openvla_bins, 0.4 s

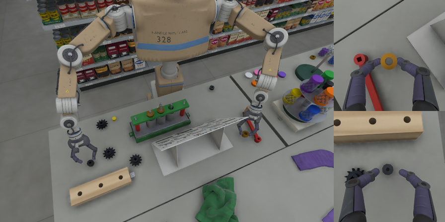R -400 241 885, 10 86 51, -96 22 -18, 45, tips 0 -31 146, 0 31 147. L 447 126 1004, -10 87 49, -99 -15 6, 32, tips 0 24 146, 0 -25 146. Base. Camera 944, 3 -54 -84

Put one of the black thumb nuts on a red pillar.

128 128 128 128 128 128 92 128 128 128 128 128 128 107 62 113 129 141 146 35 128 128 128 128 128 128 128 128 128
